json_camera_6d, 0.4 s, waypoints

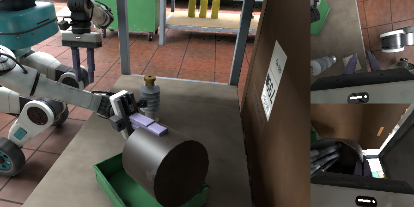R 13 66 544, 59 22 -77, -23 -87 -43, 2. L -259 -90 925, -3 93 37, -97 -11 21, 40. Camera 580, 1 -85 -53
{"right": {"position": [0.013, 0.066, 0.544], "rotation": [0.770, -0.437, 0.464, -0.234, -0.871, -0.431], "gripper": 0.002}, "left": {"position": [-0.259, -0.090, 0.925], "rotation": [-0.236, 0.353, -0.905, -0.971, -0.115, 0.209], "gripper": 0.040}}

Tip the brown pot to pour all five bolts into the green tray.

{"right": {"position": [0.032, 0.069, 0.514], "rotation": [0.764, -0.440, 0.472, -0.257, -0.879, -0.402], "gripper": 0.000}, "left": {"position": [-0.259, -0.091, 0.925], "rotation": [-0.237, 0.351, -0.906, -0.971, -0.113, 0.210], "gripper": 0.040}}
